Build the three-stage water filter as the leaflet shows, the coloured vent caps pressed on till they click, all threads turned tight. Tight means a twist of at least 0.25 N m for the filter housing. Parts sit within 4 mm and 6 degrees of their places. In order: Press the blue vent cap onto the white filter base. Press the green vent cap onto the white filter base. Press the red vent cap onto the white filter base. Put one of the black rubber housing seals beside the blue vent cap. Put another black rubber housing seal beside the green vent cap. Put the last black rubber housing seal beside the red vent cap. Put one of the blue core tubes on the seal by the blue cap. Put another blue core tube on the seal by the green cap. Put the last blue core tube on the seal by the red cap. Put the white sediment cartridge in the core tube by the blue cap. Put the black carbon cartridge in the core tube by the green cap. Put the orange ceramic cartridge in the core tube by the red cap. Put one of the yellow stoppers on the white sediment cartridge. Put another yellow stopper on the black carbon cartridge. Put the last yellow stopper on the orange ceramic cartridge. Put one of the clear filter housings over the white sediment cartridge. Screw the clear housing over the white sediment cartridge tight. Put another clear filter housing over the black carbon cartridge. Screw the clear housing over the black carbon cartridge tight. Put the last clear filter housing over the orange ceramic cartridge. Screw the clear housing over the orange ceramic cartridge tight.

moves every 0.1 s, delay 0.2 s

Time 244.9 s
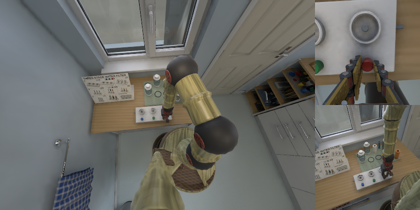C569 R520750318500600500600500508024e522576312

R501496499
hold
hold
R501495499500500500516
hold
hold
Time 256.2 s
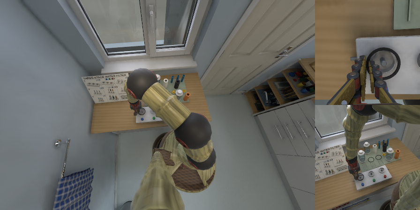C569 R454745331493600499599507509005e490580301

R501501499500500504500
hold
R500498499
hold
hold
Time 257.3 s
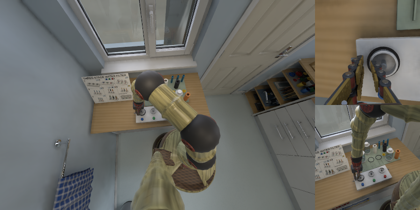C569 R454747331483599498598517509017e495582301

R518475514501514499500
R531481522501524498503
R538489529501531497500
R541495532501534496500
R539499531500533496500
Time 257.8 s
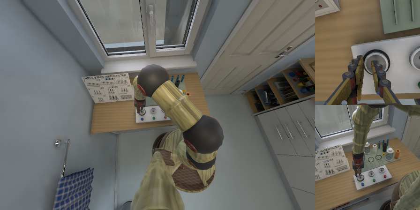C569 R461739337484599502598516491017e500575302

R537501528500530496500
R537502526500529496500
R538502527501531496500
R540501530500532496500
R542501532499534496500
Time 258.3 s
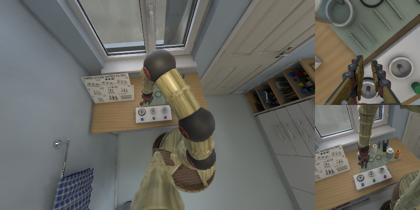C569 R479739351493599508580511441017e505571314

R543502534499535496500
R543502533499536496500
R542502533498536496500
R542502533498536497500
R542502533498535497500
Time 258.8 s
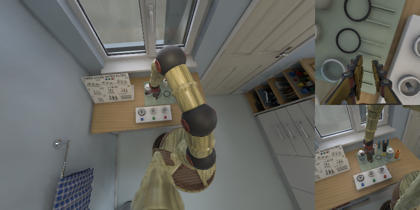C569 R499741368504600507533505406020e515575322

R543503533497535497500
R542506532497535498500
R539510530497533499500
R533513526498528499500
R524516518499520499500
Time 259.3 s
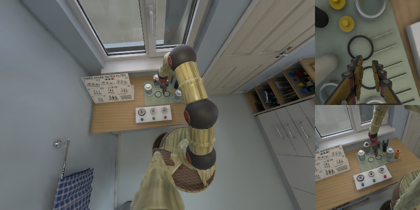C569 R520743384509600497472499404020e528584333

R514515509500512499500
R506508502
hold
R500498499
R500498498500500500500
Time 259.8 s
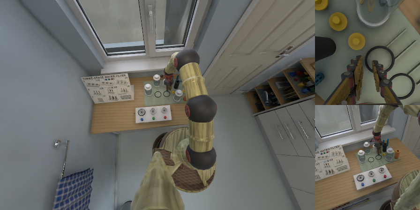C569 R531750392508599491444497418020e534594339

R501499499
hold
R502505499500502500500
R503513499499504501500
R504517498499504501500
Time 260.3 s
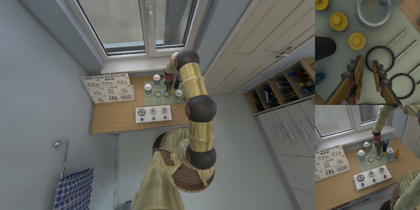C569 R531750393508599491444497417020e534594339

R503515499500503500500
R501508499
Re499506510
Re500504508
R501499499500500501480
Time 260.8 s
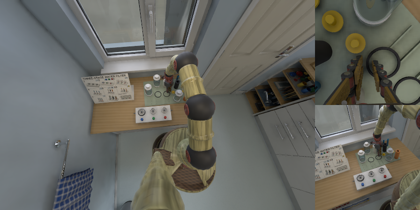C569 R531757392508599489439496421020e535600341

hold
R501499499
hold
hold
hold
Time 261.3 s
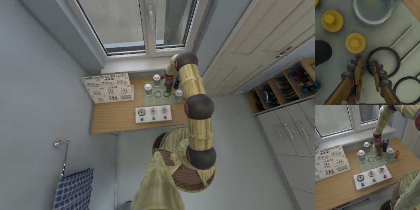C569 R532758393507599490439496421020e535600343

hold
hold
hold
hold
hold
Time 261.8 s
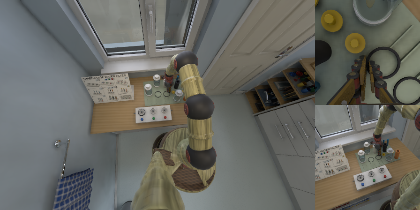C569 R532758393507599490439496421006e535600343

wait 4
R501497498
hold
R501498499
hold
hold
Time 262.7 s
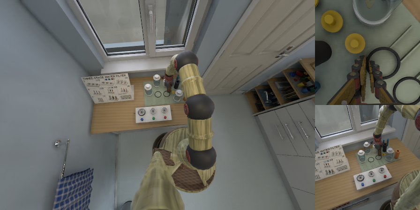C569 R532757392507599490439496421005e535599342

R499488496500497500500
R496478492500493500500
R488474484501484500500
R481478475501475501500
R476482469501468501500
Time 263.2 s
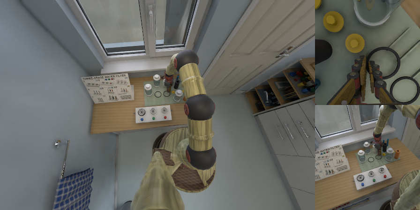C569 R531754391507599490443496418005e535596340

R475484467500465501500
R474487467500464502500
R474488467500465502500
R475488467500465502500
R475489466499465502500
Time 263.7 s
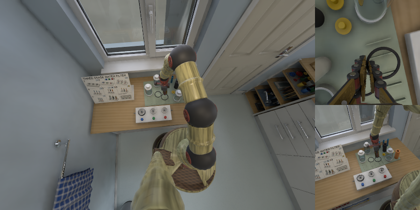C569 R519745378509600497493497400005e526583332

R474489466499465503500
R474489467499465503500
R474490467499465503500
R474490467499465502500
R474490467499465502500
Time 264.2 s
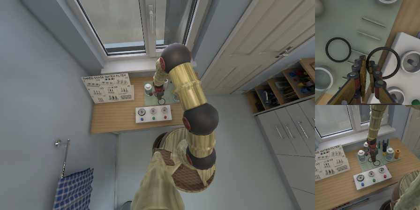C569 R506740362506600502553498415005e517574322

R474491466498465502500
R474493466498465502500
R474495467498465502500
R475500469498466501500
R477506471498470501500
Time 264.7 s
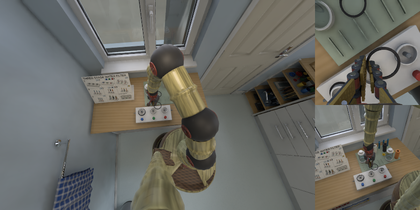C569 R492737345502600503592499462005e508568313

R484514478498478501500
R491517486498486501500
R497512494
R499504498500498501500
hold
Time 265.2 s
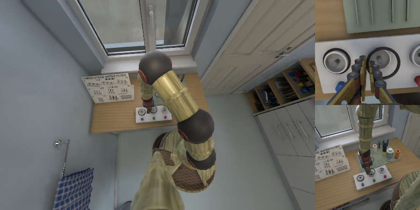C569 R483741334500600500600500507005e500571310

hold
hold
R500502498500500503500
R502506499500500505500e504507508
R504507500500500507500
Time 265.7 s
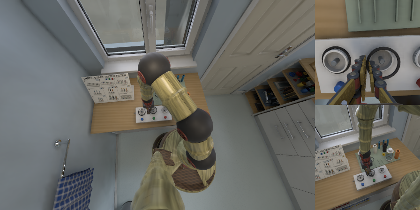C569 R482743333500600500600500509005e499572310

R504505500500500508500
R503504499500500509500
R502503498500500508511
R501501498500500505500e513510495
Re503504501
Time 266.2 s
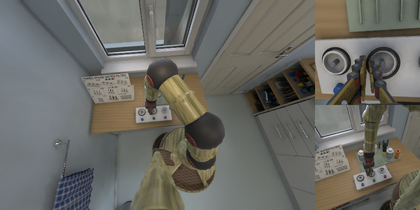C569 R483747333487599500599513508005e510578306

R500500499
hold
hold
hold
hold
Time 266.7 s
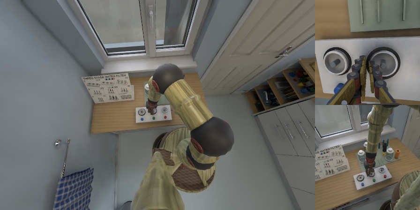C569 R483747333484599499598516508005e511579305

hold
hold
hold
hold
R502488500500501501500
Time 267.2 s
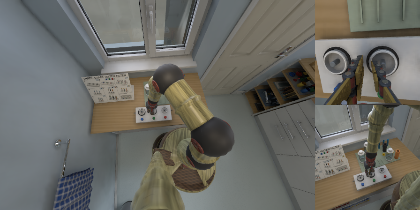C569 R483747333484599499598516508017e511579305

R503479503500504500500
R506476512500514499500
R510482520500523498503
R512490528499530498500
R514496531499532498500
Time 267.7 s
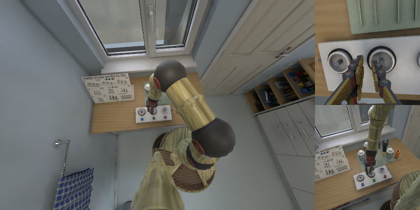C569 R484741336484599501599516501017e512573306

R514500528499531497500
R512501525500529497500
R511502522500527498500
R511503522500526499500
R512504521499525499500
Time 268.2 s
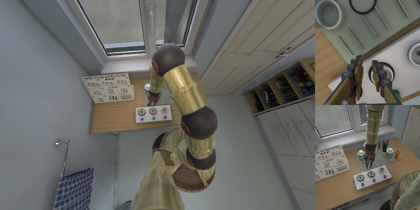C569 R490739350490599506586511450020e510569318

R513505524499528499500
R514505528498531498500
R514505531498534498500
R514505532498534499500
R514505530499534499500
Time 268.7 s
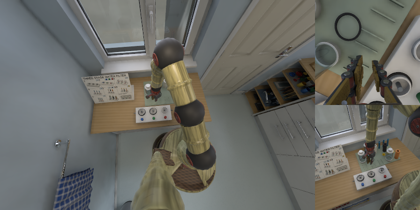C569 R495742362496600506553508416020e512573327

R514505531499534500500
R513505530498534500500
R513506530498534500500
R512506529498532500500
R512507527499530500500
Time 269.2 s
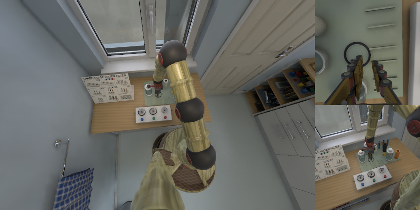C569 R502746378500600503497503400020e517580334

R509507522499524501500
R508507515500518501500
R504505508500511500500
R502501503
hold
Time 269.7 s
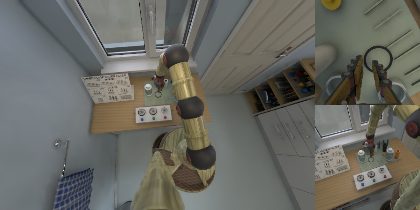C569 R507750391500600499452499412020e522589340

hold
hold
R501507499
R501515499501500501500
R501518498
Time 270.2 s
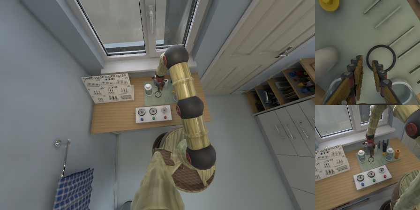C569 R507751392500600500448500414020e522590340

R500513499
R501507498
hold
hold
R501499499500499500490
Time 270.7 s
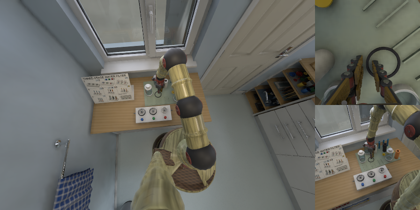C569 R507758391500600500448500415020e521596342

R501499499500499500490
R501499499500500500490
hold
hold
R500498499500500500485
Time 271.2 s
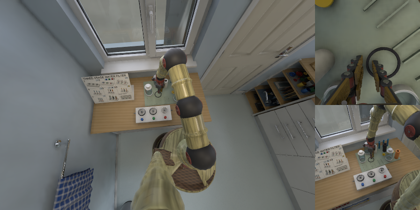C569 R507758392500600500449500414019e522596343

R500498499
hold
hold
hold
hold
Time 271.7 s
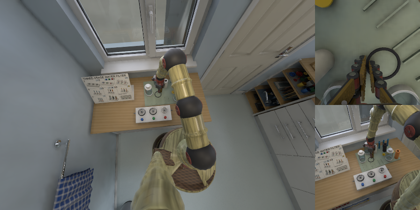C569 R507759392500600500449500414006e521596342

hold
R501488497500497500500
R501479493500493500500
R501475485501485500500
R502479475500476500500
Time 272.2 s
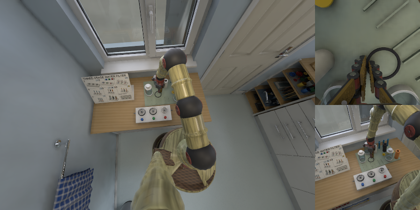C569 R507758391500600500450500414005e522595342

R502482470499470500500
R502485469499468500500
R502487469499467500500
R502487469500466500500
R503487468499466500500
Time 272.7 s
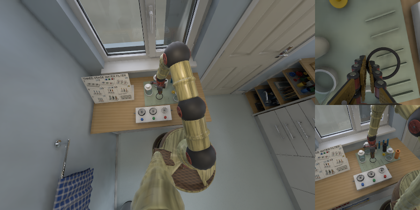C569 R508748381500600501489500401005e521583337

R503488468499466500500
R503489469499466500500
R503489468500466500500
R502489468500466500500
R502490468499466500500
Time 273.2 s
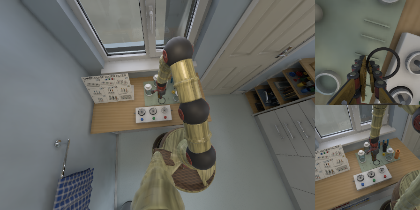C569 R509742364500600500552500415005e520572329

R502491468499466500500
R503492469500467500500
R503494469500467500500
R502496469499467500500
R502500470499468500500
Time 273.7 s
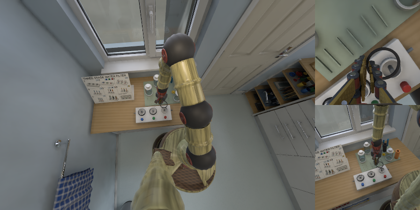C569 R510738350500600500588500453005e519567325

R502505473500471500500
R502512479500478500500
R502515486499486500500
R501511494
R501503498500498501500
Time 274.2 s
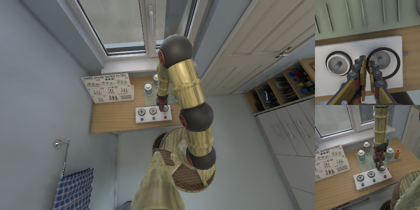C569 R510740337500600500600500503005e516567323

hold
hold
hold
R502500500
R502502501500500503500
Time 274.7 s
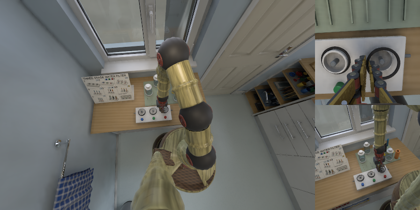C569 R510743335500600500600500509005e515570324

R502504500500500506500
R501505498499500510500
R501506496499500513500
R502508493499500513500e533523469
R501507495
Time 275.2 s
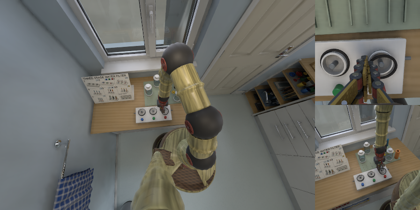C569 R511744337496600499600504509000e524573314

hold
hold
hold
hold
hold
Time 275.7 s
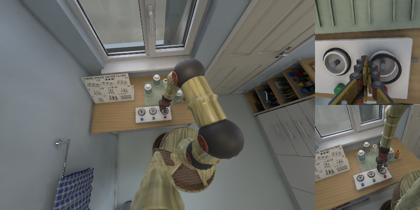C569 R510748336486599499599514509000e528578310

R501498498
hold
hold
R501499499
hold
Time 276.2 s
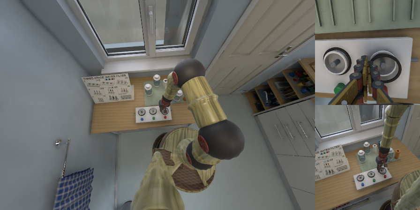C569 R511747336486599499599514509000e529578310

R501498499500500500540
R501493498501500500540
R502485498501500500540
R506483495505500498540
R513489491510500496540
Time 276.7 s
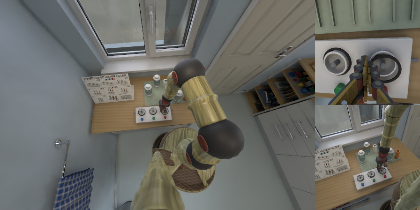C569 R511747336486599499599514509000e529577309

R517496488514501494540
R519499487515501494540
R516500490514501494540
R513501492511501496540
R507500496507501497540
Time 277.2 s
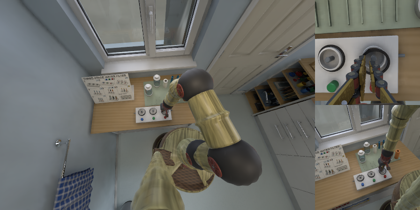C569 R517743333493599516599505509012e532574293

R504500498502500499540
R501499500500500500540
R501499499500500500540
R501498498500500500536
hold
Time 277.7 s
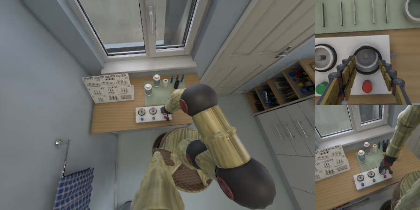C569 R520743332497597526600500509056e534577284

hold
hold
R500502500501500501500
R500505501502500502500
R502507502503500502500e504511497
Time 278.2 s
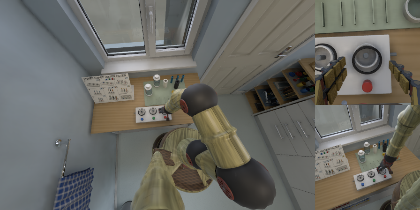C569 R520743331497597526600500509092e533576284

R502506502503499502500e500508507
R500509501502499503500e497509513
R499513501e496510515
R500511499501500501500e496510512
R500504499e498504506
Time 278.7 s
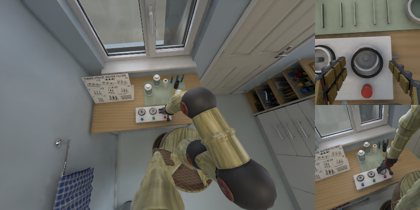C569 R520748333494596529599503510092e534581285

Re499501502
R501498498500500500480
hold
hold
hold
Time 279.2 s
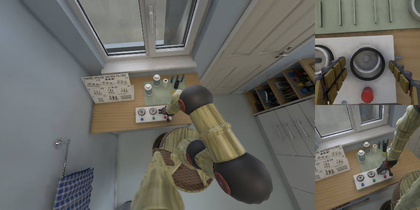C569 R520750332493595530599504510092e534583287

R501498499
hold
hold
hold
R500499499501500501497
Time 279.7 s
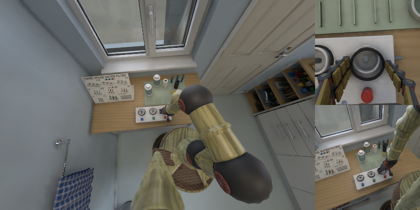C569 R520750333493595529599504510075e534583287

hold
R501498499
hold
hold
hold
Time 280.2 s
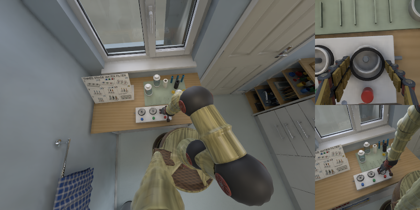C569 R520750333493595530599505510074e534583286

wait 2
R501494499498500499500
R500490501496500498500
R499491503493500498500
R499495504490500497500
R500497504489501497500
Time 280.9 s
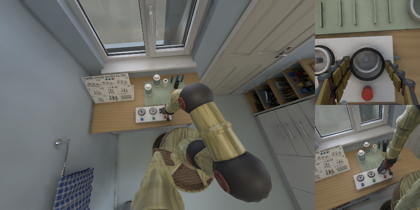C569 R519748333494596527599503509074e533581288

R499498505491501497500
R500499503492500498500
R500498502492500498500
R500498501493500498500
R500498502494500498500
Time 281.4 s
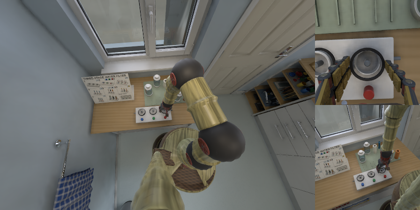C569 R519747335499599510600500509074e527576307

R500499502494500498500
R501500500495500498500
hold
hold
hold
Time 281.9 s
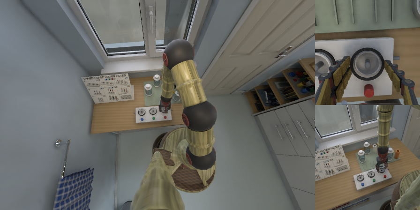C569 R519747336502600500600498509073e521573326

hold
hold
hold
hold
R501501498
